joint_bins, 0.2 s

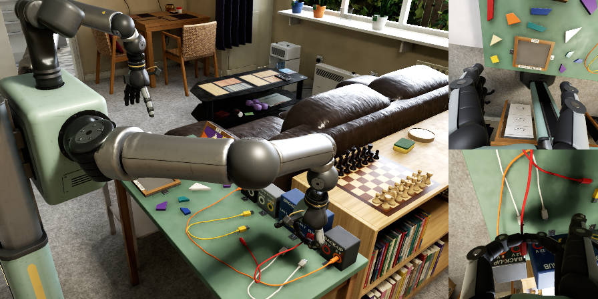R joints 113 64 -129 85 -70 18 24, 515 -477 104, -1 12 -99, 6 99 12, 0, tips 0 -11 129, 23 86 142, 0 6 131, -23 78 145. L joints 148 47 -130 128 -74 33 -108, 414 253 300, 0 0 -100, 0 -100 0, 126, tips 0 76 145, 23 -74 147, 0 -74 147, -23 -74 147. Torso joints 689. Base. Camera -177 -974 857, 55 68 -49, 78 -63 0

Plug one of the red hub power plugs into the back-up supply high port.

104 112 136 104 127 124 122 0 128 128 128 128 128 128 128 128 128 128 128 128 128 128 128 128 128 128 128 255 128 128 128 128 128 128 128 128 128 128 128 128 128 128 128 128
